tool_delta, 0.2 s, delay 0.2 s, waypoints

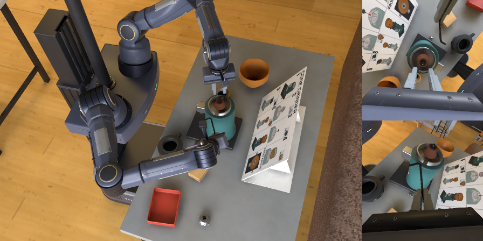R 11 1305 765, 17 67 72, 94 -33 8, 4. L 33 1214 910, 1 100 -2, -99 1 -10, 26. Base. Camera 1503, -8 84 54, 100 9 0

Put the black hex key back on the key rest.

R460460499512493535497 L504501500500497502500 B500500500
